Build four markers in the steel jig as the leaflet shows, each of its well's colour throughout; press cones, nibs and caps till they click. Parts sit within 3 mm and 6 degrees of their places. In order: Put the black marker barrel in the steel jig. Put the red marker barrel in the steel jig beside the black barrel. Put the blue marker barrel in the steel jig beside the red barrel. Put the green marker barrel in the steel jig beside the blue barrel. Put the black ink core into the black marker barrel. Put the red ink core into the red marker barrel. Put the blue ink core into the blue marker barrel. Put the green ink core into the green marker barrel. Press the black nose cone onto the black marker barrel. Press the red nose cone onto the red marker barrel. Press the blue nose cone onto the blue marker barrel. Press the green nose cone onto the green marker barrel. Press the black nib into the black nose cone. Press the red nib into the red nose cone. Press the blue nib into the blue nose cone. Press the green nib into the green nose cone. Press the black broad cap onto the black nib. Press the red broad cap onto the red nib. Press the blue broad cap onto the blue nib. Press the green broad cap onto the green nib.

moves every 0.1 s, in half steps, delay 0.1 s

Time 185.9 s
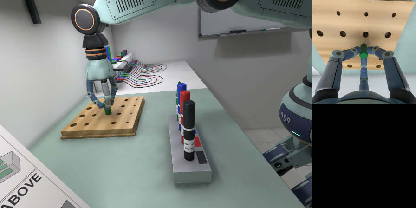C525 R453553377496600500447498415017t500483647i513508647m485508647e542481375

R522468491500498500500
R547458482499496498500m510495495
R568450471500494500500
R583448464500492500500
R589448463501492497500
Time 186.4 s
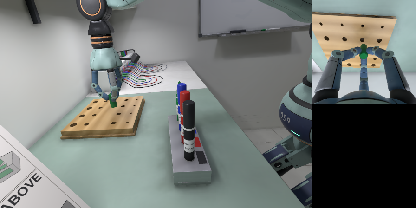C525 R462544373496600500450498414015t500484646i513508646m486508646e550463374

R590448465501490497500
R590448465501490497500
R591448462499490498500
R589448463498490496500
R589448463500492496500
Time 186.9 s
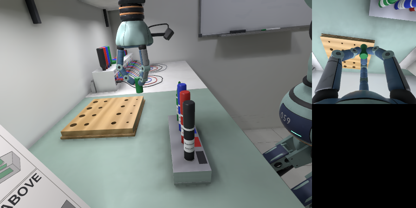C525 R487530363495600500458498409015t500484646i513508646m486508646e571437371

R586448462501492497500
R581452465
R565468473
R544484481
R520496490
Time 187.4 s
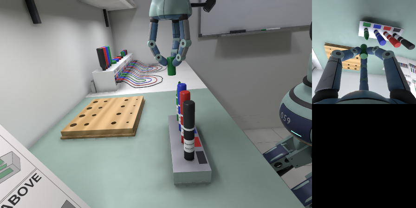C525 R510518354496600500463498407015t500484646i513508646m486508646e591424370

R505500497499498498500
R500502500i491493495
R500502500499500498500
hold
hold
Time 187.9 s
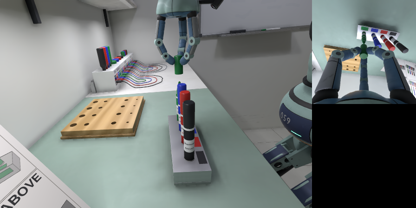C525 R512518353497600499463498407016t500484646i513507646m486508646e593423370

hold
R500514500
R502526499501500502500
R502528499
R500524500
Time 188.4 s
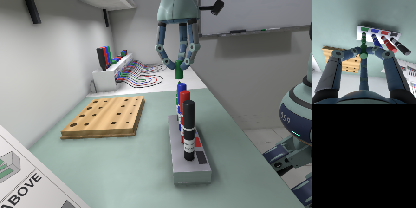C525 R513521352497600500463499407016t500484646i513507646m486508646e592424370

R500526500498500501500
R500530500
R500530500
R500530500
R500526500
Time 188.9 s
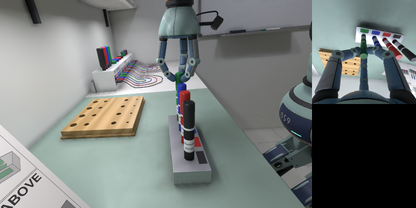C525 R513529352496600499463498407016t500484646i513507646m486508646e590425370

R500522500
R501516502
R501516502
R500516500
R500512500
